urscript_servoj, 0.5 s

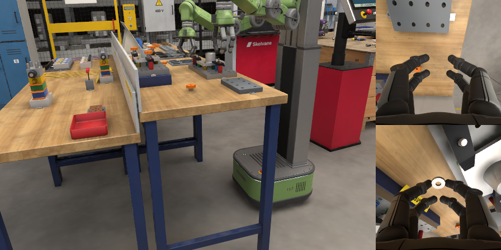R joints -8 -3 67 55 130 146 -15, 545 -93 982, 10 15 -98, -85 52 0, 23, tips 18 -19 147, 18 20 147, -18 10 143, -18 -10 144. L joints 26 15 83 19 68 -157 -48, 529 417 1068, 0 0 -100, -1 100 0, 36, tips 19 26 147, 18 -26 147, -18 -26 147, -18 26 147. Torso joints 736. Base. Camera 993 1557 1225, -24 -90 -37, -96 27 -4
servoj([-0.1474, -0.0515, 1.1655, 0.9682, 2.2640, 2.5557, -0.2635]) # right
rq_move(209) # right
set_thumb([0.018, -0.019, 0.147]) # right
set_index([0.018, 0.020, 0.147]) # right
set_middle([-0.018, 0.010, 0.143]) # right
set_ring([-0.018, -0.010, 0.144]) # right
servoj([0.4575, 0.2657, 1.4411, 0.3246, 1.1893, -2.7400, -0.8334]) # left
rq_move(182) # left
set_thumb([0.019, 0.026, 0.147]) # left
set_index([0.018, -0.026, 0.147]) # left
set_middle([-0.018, -0.026, 0.147]) # left
set_ring([-0.018, 0.026, 0.147]) # left
set_torso([0.736])
set_base([0.000, 0.000, 0.0000])

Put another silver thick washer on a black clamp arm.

servoj([-0.4295, -0.1614, 1.2780, 1.0067, 2.2662, 2.6349, -0.3996]) # right
rq_move(239) # right
set_thumb([0.018, -0.009, 0.144]) # right
set_index([0.018, 0.009, 0.143]) # right
set_ring([-0.018, -0.010, 0.143]) # right
servoj([0.4576, 0.2645, 1.4430, 0.3239, 1.1903, -2.7403, -0.8330]) # left
